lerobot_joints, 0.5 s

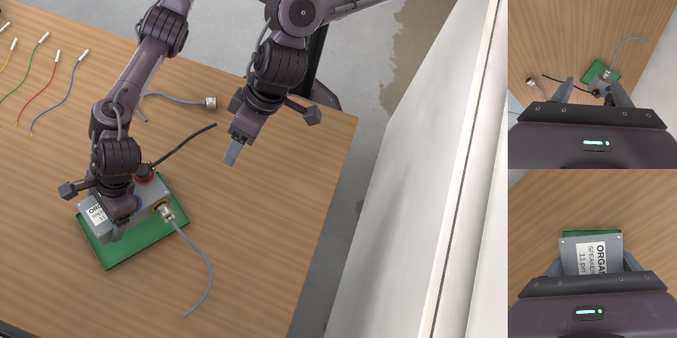R joints 66 7 -12 40 -34 -88 -109, 758 -248 79, 29 -21 -93, -59 -81 0, 90. L joints 132 8 -118 72 -61 38 62, 604 -10 265, 24 -23 -94, 95 -12 27, 70. Torso joints 639. Camera 1028 103 1053, -44 -8 -90, -28 96 5
{"right_j1.pos": 65.9, "right_j2.pos": 6.6, "right_j3.pos": -12.0, "right_j4.pos": 40.4, "right_j5.pos": -33.8, "right_j6.pos": -88.3, "right_j7.pos": -108.7, "right_grip.pos": 82, "left_j1.pos": 131.8, "left_j2.pos": 8.3, "left_j3.pos": -118.2, "left_j4.pos": 71.8, "left_j5.pos": -61.3, "left_j6.pos": 38.4, "left_j7.pos": 62.4, "left_grip.pos": 64, "t1.pos": 639.5}

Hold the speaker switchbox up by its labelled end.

{"right_j1.pos": 63.4, "right_j2.pos": 7.0, "right_j3.pos": -15.2, "right_j4.pos": 37.0, "right_j5.pos": -30.4, "right_j6.pos": -82.2, "right_j7.pos": -109.8, "right_grip.pos": 73, "left_j1.pos": 131.9, "left_j2.pos": 8.4, "left_j3.pos": -118.2, "left_j4.pos": 71.8, "left_j5.pos": -61.3, "left_j6.pos": 38.4, "left_j7.pos": 62.4, "left_grip.pos": 64, "t1.pos": 639.1}
